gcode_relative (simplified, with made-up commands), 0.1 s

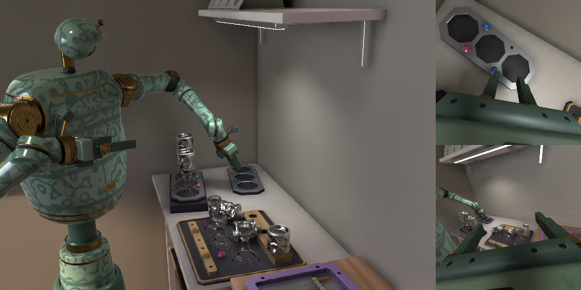R 393 -239 460, 39 92 -8, 92 -38 12, 110. L 343 592 110, 28 39 -88, 82 -57 1, 36. Base. Camera 1095 -1107 784, -42 86 -30, 90 43 -3

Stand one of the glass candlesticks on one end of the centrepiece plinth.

T2 G91 G1 X10.1 Y-20.7 Z3.1 A0.0 B-0.4 C-3.0 S41.4
